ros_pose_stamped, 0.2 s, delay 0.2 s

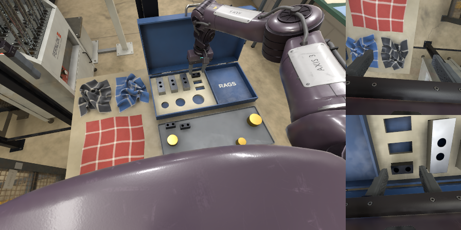R 627 -242 71, 0 -1 -100, -1 100 -1, 57. L 445 344 355, 0 0 -100, 0 100 0, 110. Base. Head -11 63. Camera 119 -11 637, 44 -9 -89, -20 -98 0
right_pose: {position: {x: 0.6270, y: -0.2423, z: 0.0706}, orientation: {x: -0.003, y: 1.000, z: -0.003, w: 0.001}}
right_gripper: {position: 0.0575}
left_pose: {position: {x: 0.4448, y: 0.3436, z: 0.3554}, orientation: {x: 0.000, y: -1.000, z: 0.001, w: 0.001}}
left_gripper: {position: 0.1100}
base: {forward: 0.0000, left: 0.0000, turn_left: 0.000}
head: {pan: -0.199, tilt: 1.101}

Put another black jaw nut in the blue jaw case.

right_pose: {position: {x: 0.5514, y: -0.2084, z: 0.0856}, orientation: {x: -0.001, y: 1.000, z: 0.000, w: -0.001}}
left_pose: {position: {x: 0.4442, y: 0.3430, z: 0.3557}, orientation: {x: 0.000, y: -1.000, z: 0.000, w: 0.001}}
head: {pan: -0.198, tilt: 1.099}
